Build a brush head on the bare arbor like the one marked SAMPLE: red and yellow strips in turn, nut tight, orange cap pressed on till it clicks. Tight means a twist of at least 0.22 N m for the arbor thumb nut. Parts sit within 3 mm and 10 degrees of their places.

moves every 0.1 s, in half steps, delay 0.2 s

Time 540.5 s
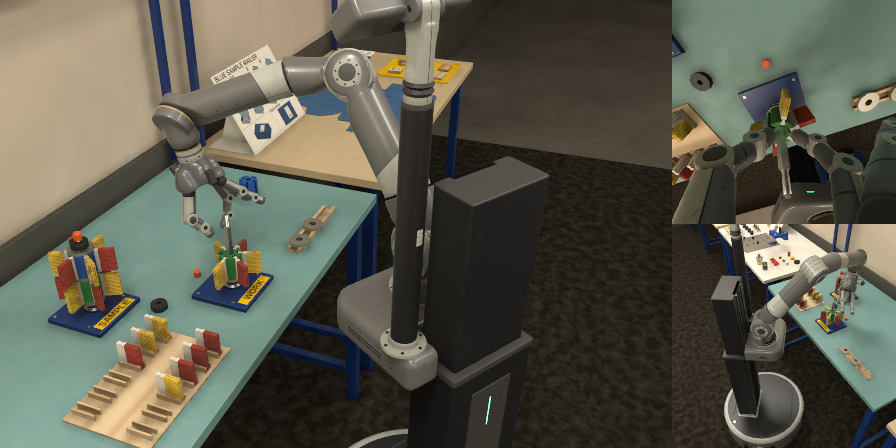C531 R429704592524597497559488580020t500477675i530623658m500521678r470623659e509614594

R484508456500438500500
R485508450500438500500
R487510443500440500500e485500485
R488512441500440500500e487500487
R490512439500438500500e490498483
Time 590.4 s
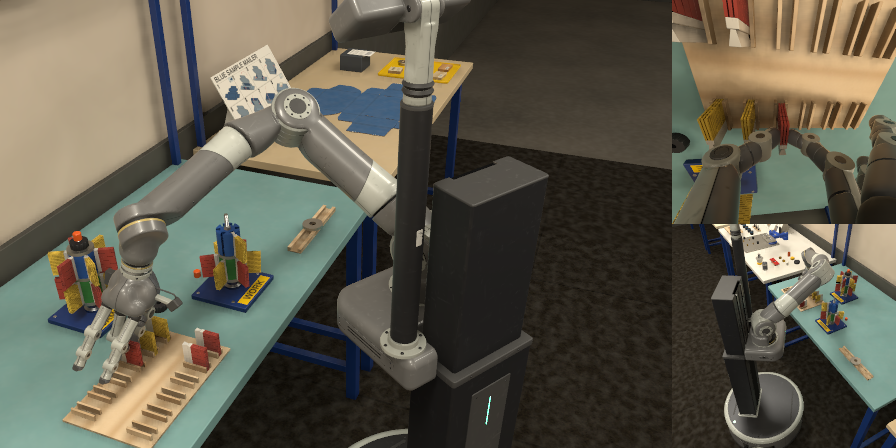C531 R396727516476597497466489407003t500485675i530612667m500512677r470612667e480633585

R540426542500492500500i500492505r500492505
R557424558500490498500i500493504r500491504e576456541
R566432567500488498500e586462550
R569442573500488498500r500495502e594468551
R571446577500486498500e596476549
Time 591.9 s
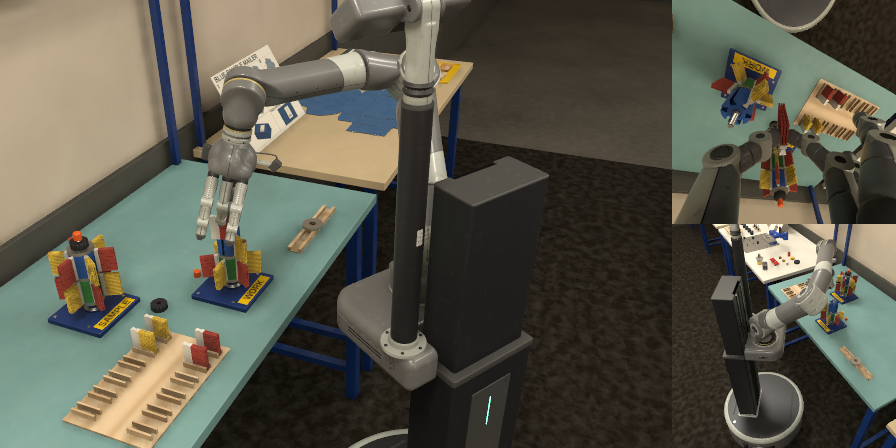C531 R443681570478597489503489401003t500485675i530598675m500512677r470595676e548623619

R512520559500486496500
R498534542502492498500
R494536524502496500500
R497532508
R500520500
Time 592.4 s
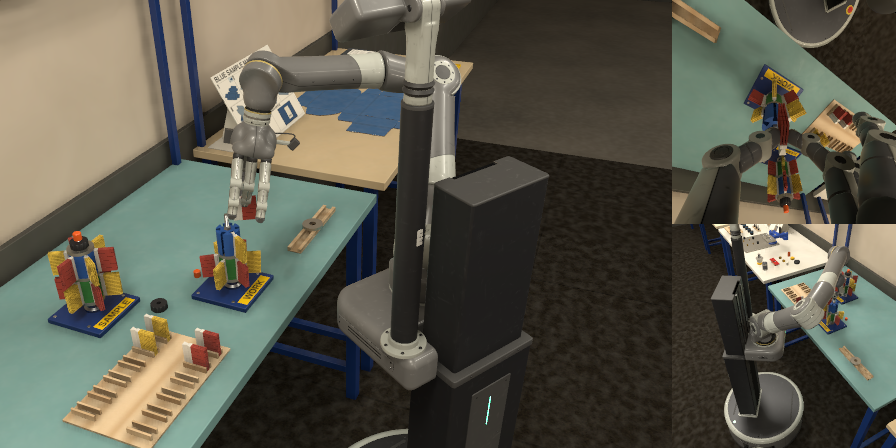C531 R450682588481597486517489402003t500485675i530598675m500512677r470595676e558628623

hold
R500502500
hold
hold
R500504500
R500506500
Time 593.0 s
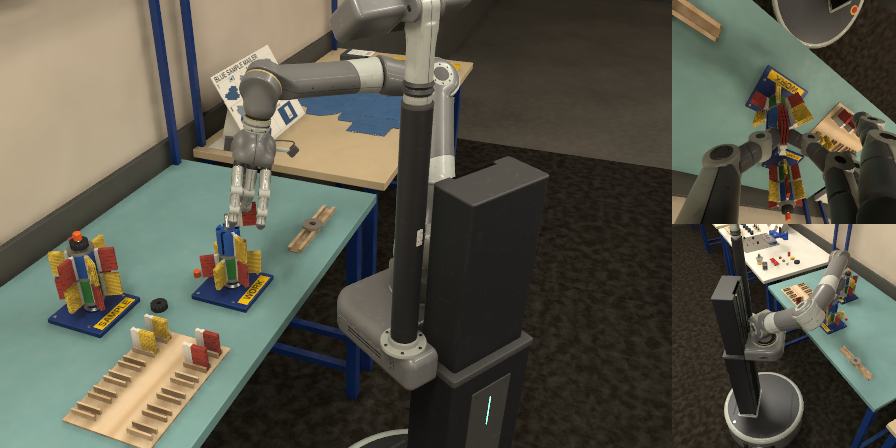C531 R450686589481597486517489402003t500485675i530598675m500512677r470595676e558629624

R500508500
R502508500
R502510500
R500512500
R500512500
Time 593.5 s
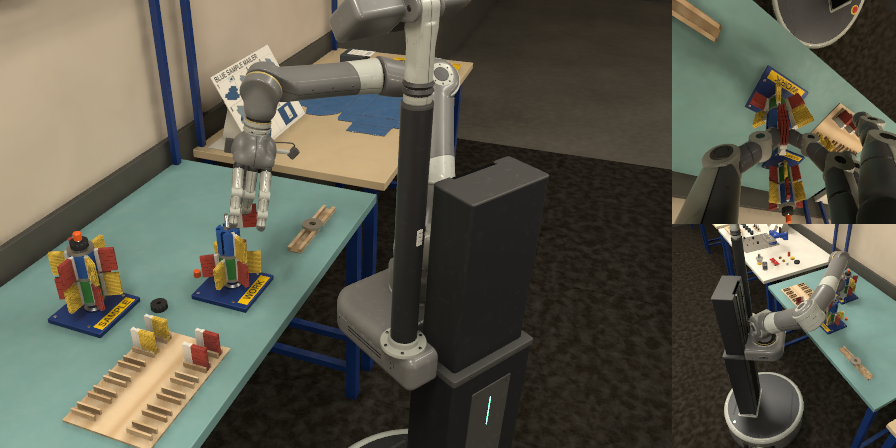C531 R450688589481597486517489402003t500485675i530598675m500512677r470595676e558630625

R500512500
R500512500
R500512500e497508506
R500512500
R500512500
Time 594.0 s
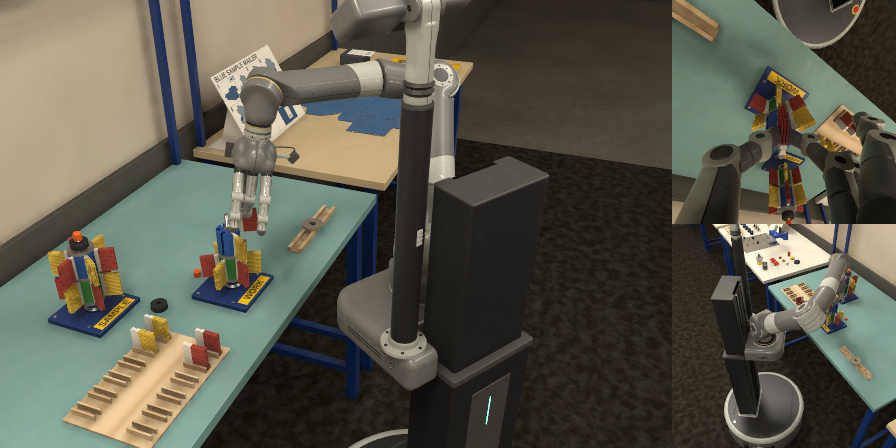C531 R450690589481597486517489402003t500485675i530598675m500512677r470595676e558631625

R500512500
R500512500
R502512500
R502512498
R500512500
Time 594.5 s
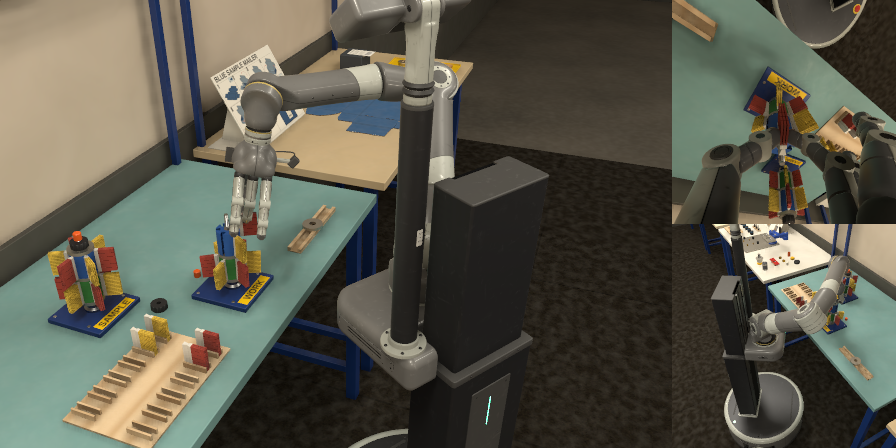C531 R450694589481597486517489402003t500485675i530598675m500512677r470595676e558633627

R498512500
R500512500
R500512500
R500512500
R500512500
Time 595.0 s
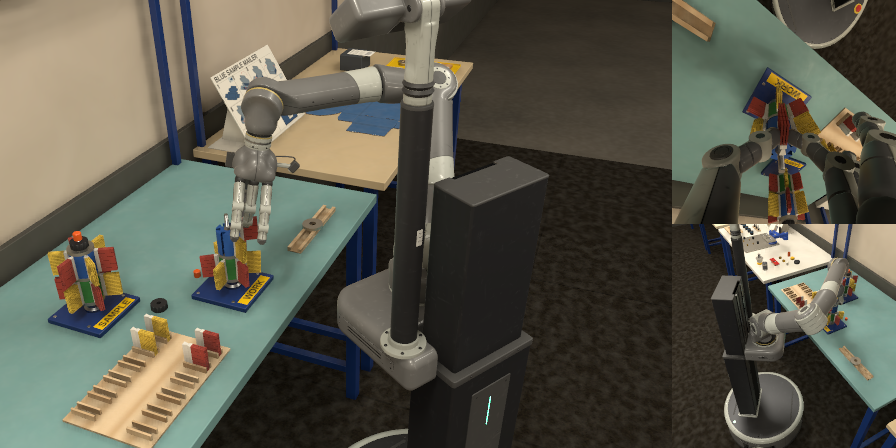C531 R450696589481597486517489402003t500485675i530598675m500512677r470595676e558633627

R502512500
R502512500500498500500
R500512500
R498512500
R500512500
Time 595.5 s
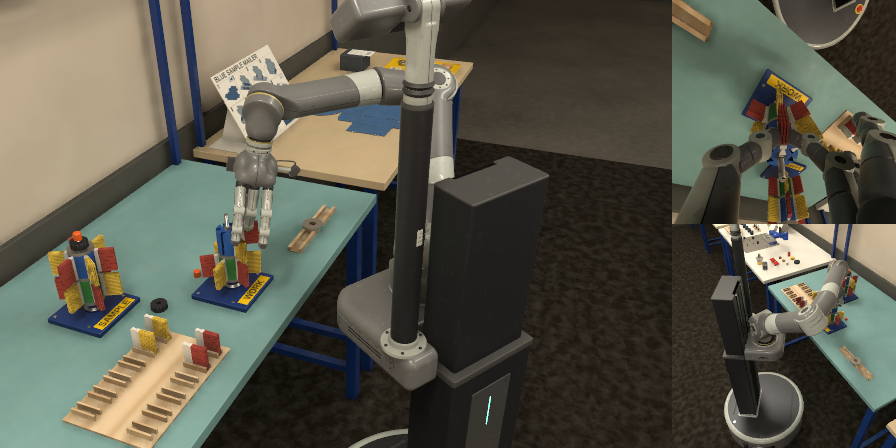C531 R450699589481597486518489402003t500485675i530598675m500512677r470595676e557634628

R502512500
R500512500
R500512500
R500508500
hold
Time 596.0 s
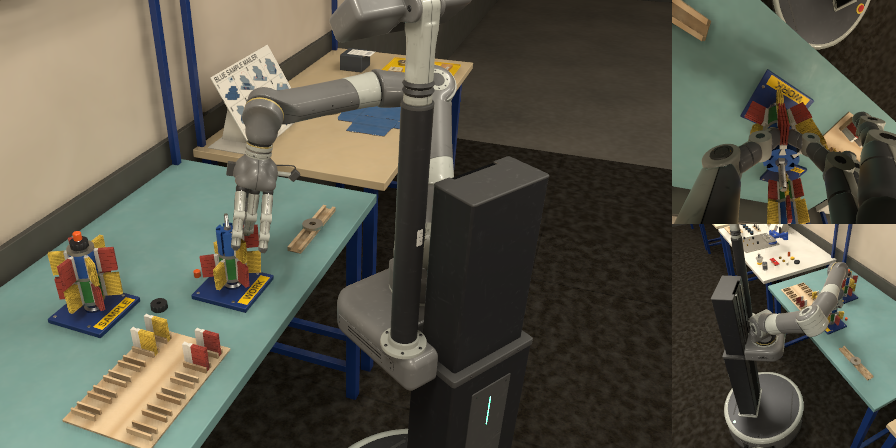C531 R450702589482597486518489402003t500485675i530598675m500512677r470595676e557635629

hold
Rt500511496m500483493
R500504500t500501500m500498500
Rt500499500m500501500
Rt500498500m500502500
Rt500496499m500503499
R500500500t500494500i500506497m500506500r500507497
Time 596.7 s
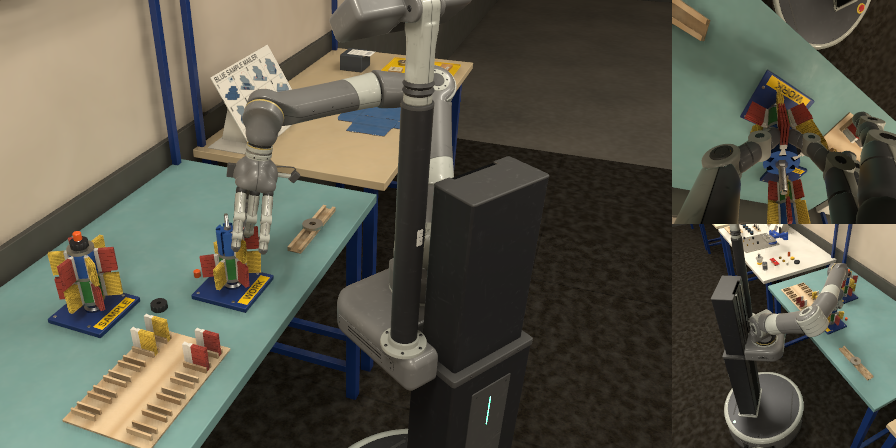C531 R450703589481597486518489402007t500483676i530598675m500514678r470595676e557635629

R504484500t500494500i500516491m500506500r500518490
R506468499t500497501i500520487r500520489
R505460488500502500500i500516488r500519487e503488490
R500460474500506500500i500509492r500513490
R495468447500512500500i500508493r500508493
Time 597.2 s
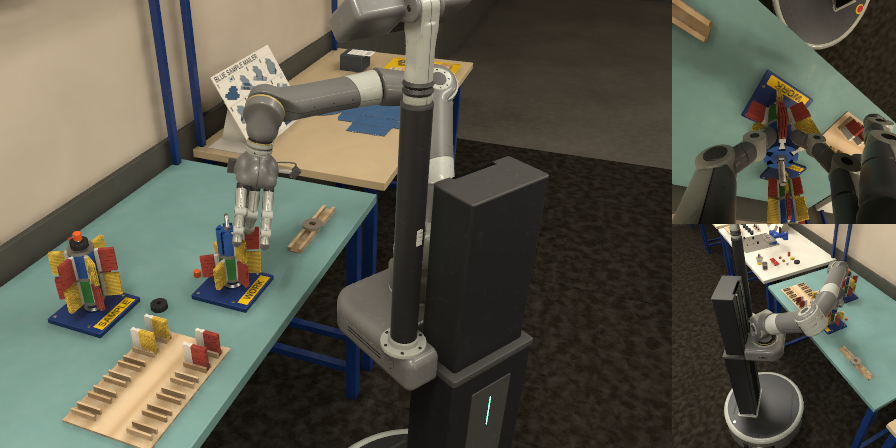C531 R451699589481597486518489402019t500477675i530612667m500520678r470610668e558634628

R490476421500516500500r500505496
R481496406500520500500i500508494
R473516403498522500500i500507494
R467532400498522500500t500499500i500505496e428474475
R465540400500522500500i500503497e421472468
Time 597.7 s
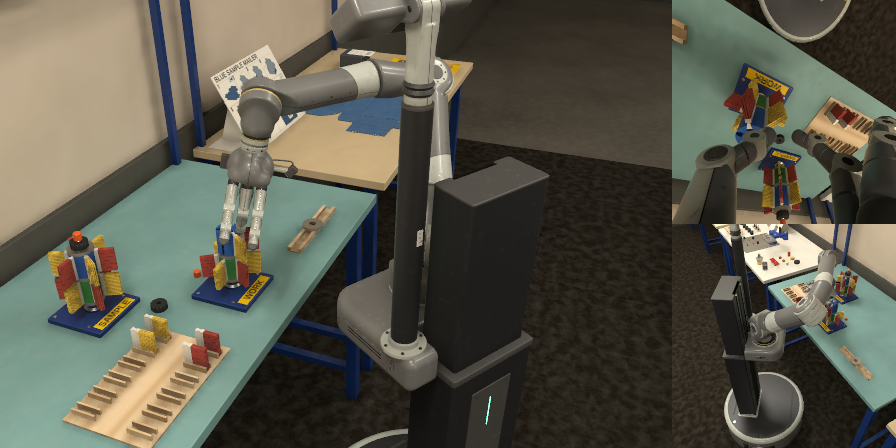C531 R449691572480597489505490401020t500477676i530619662m500521678r470624657e552627622

R465540400500522502500e422470458
R467538400498522502500i500502498
R469542401498520502500i500504496
R469546403498518502500
R470552411498514502500
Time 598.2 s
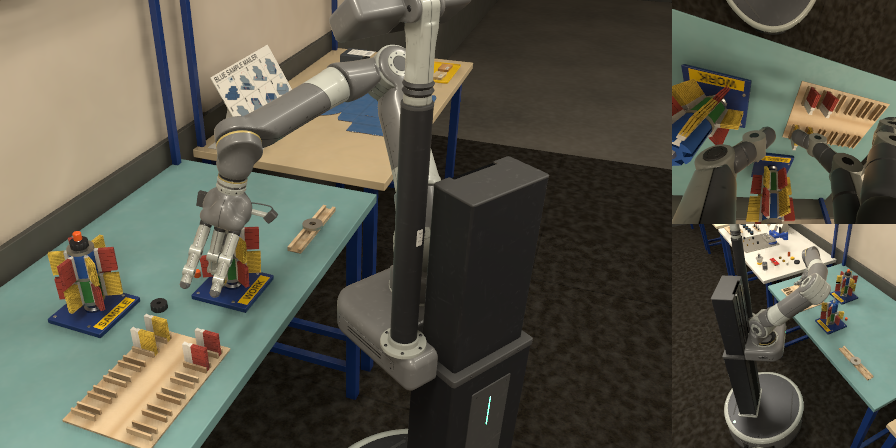C531 R439700545478597494483490402021t500477676i530621660m500521678r470624657e530618611

R472558419498512502500i500503497e432484431
R475558429498512502500e442488432
R480556438498508502500i500503497
R488550463498504502500
R493542485
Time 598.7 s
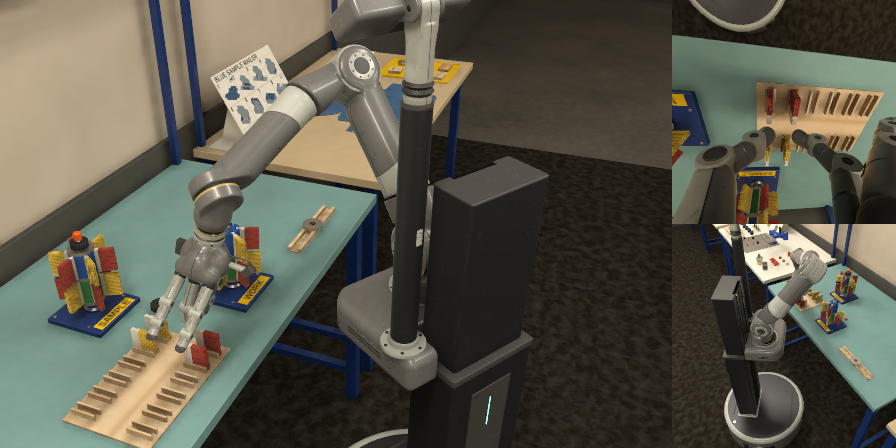C531 R431716519478598498467490406021t500476676i530621660m500521678r470624657e506613588

R498526498498500502500i500503497
hold
hold
Ri500503497
R500504500
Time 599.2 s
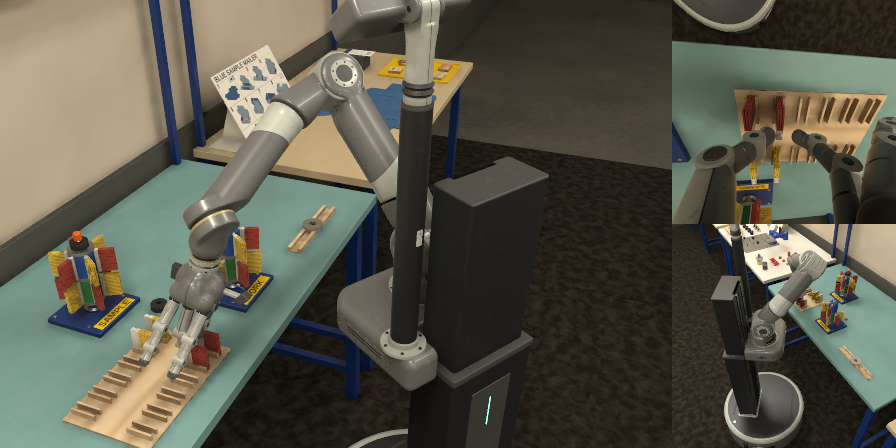C531 R430723516477597497466489407021t500476676i530620661m500521678r470624657e502615587

R502514500i500503497
R504526500i500503497
R504532500i500503497
R502530500i500503497
R500520502i500503497
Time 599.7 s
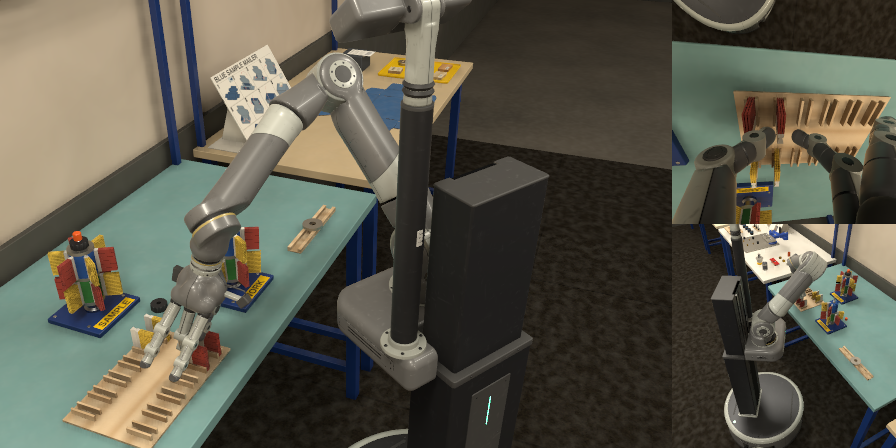C531 R430726516477597497466489407021t500476676i530618663m500521678r470624657e501615587

R500508500i500504496
hold
Ri500506495
hold
Rt500503500i500509492m500498500
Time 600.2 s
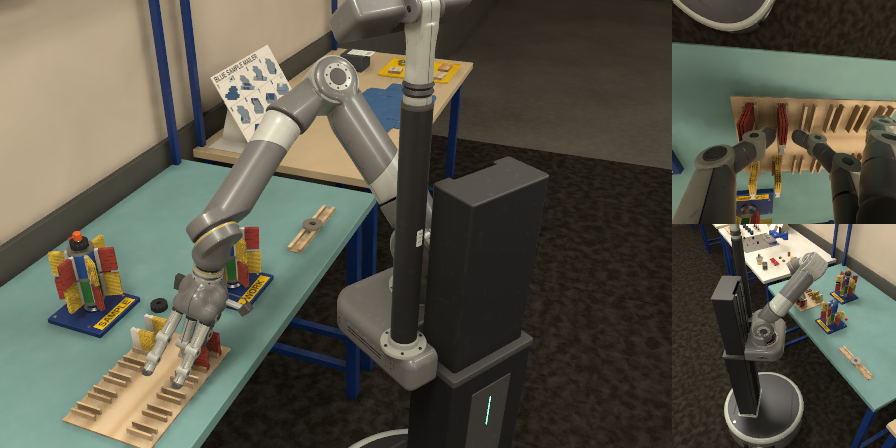C531 R430730516477597497466489407021t500476676i530615665m500521678r470624657e499616587

Rt500505500m500496500
Rt500505500
Rt500505500m500496500
Rt500505500m500496500
Rt500505500m500496500
